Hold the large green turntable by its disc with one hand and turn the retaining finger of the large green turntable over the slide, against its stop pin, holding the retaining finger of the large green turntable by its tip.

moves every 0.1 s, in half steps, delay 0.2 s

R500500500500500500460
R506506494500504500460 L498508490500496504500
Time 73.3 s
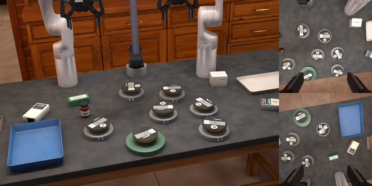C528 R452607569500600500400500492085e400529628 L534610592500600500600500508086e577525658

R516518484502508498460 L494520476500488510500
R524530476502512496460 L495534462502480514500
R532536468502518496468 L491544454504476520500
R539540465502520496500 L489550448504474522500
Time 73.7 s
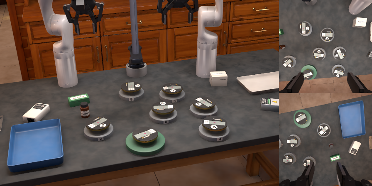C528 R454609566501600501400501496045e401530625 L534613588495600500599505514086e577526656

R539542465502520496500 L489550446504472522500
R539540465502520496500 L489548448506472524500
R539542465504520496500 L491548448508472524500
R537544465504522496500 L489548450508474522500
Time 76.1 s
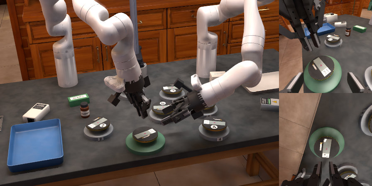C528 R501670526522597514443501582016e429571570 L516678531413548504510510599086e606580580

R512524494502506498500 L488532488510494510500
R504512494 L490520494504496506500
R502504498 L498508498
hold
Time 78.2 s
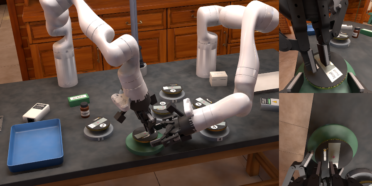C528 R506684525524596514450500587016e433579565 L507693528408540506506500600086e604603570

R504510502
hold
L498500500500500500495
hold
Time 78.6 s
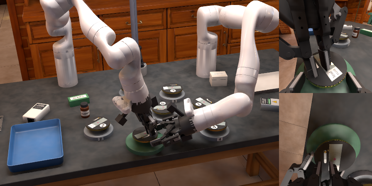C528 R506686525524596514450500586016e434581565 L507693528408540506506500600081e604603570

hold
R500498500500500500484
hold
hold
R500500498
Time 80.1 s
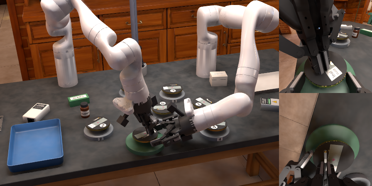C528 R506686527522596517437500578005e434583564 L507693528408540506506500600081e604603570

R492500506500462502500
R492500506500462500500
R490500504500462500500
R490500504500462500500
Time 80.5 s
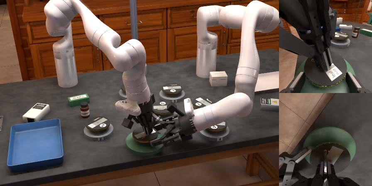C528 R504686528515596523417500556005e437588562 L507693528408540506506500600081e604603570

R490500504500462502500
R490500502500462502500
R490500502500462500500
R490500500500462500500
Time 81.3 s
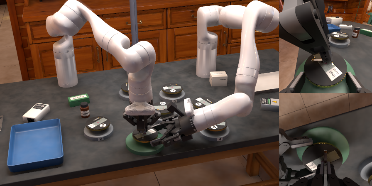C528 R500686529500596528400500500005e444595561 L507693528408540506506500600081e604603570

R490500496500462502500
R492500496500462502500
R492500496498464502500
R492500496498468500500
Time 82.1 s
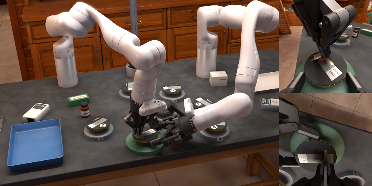C528 R496686528486596524414501449005e450598563 L507693528408540506506500600081e604603570

hold
hold
hold
hold
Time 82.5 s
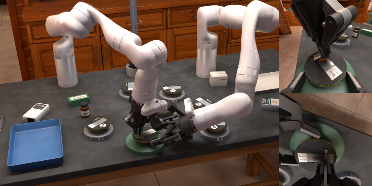C528 R496686528485596523416501445005e451598563 L508693528408540505506500600080e604603570

hold
R498500498498500500510
hold
hold
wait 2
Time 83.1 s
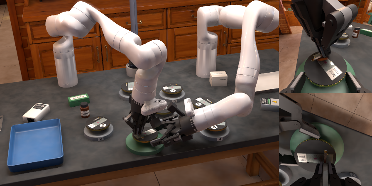C528 R495686528485596523417500445016e450597563 L508693528408540506506500600080e604603570

hold
hold
R502488498500500500540 L494502500500500500510
R504474496500500500540 L496500500
R506452494496502498540 L502498500
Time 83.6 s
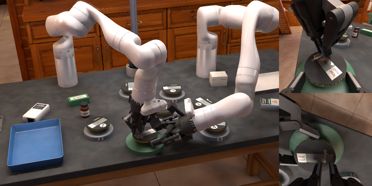C528 R495686528485596523417500445016e450597563 L508693528408540506506500600080e604603570

R504438496490506496540 L512492498
R496430502484508492540 L526482496
R490438514484508492529 L534472496
R486442522484510490500e430410527 L538460505e514462516
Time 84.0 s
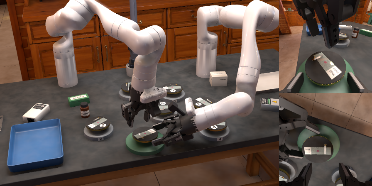C528 R496675527488598518415499447056e449591565 L509692528408540505506500600086e605602570

R484448528484510490500e428414533 L544444511
R482458524486508492500 L540440519
R488474520492504494500 L530456520
R492486510496504496500 L516474518
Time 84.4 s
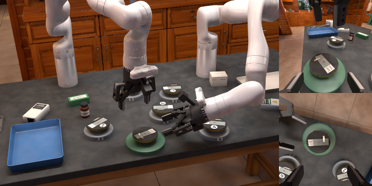C528 R493663532496600506411499454085e435571571 L518682529408540505506500600086e609594574

R496494504 L506488510
hold
hold
hold
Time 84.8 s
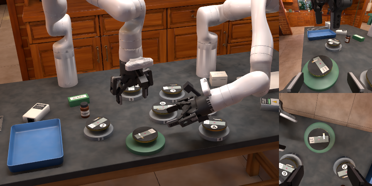C528 R492660534498600503410500456085e429564575 L521677532408540505506500600086e612587578

L498500500
R500500500
hold
hold
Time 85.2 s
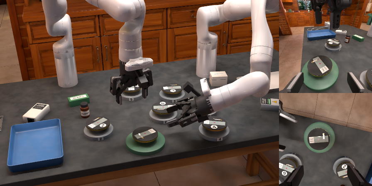C528 R492660534498600503410500456085e429564575 L521677532408540506506500600086e612588578

hold
hold
hold
hold
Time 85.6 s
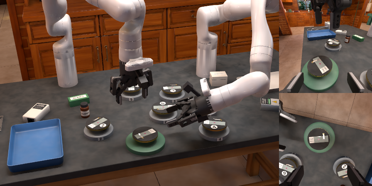C528 R492660534498600503410500456085e429564575 L521677532408540506506500600086e612588578

hold
hold
hold
hold
hold
hold
hold
hold
hold
hold
hold
L498500500
done
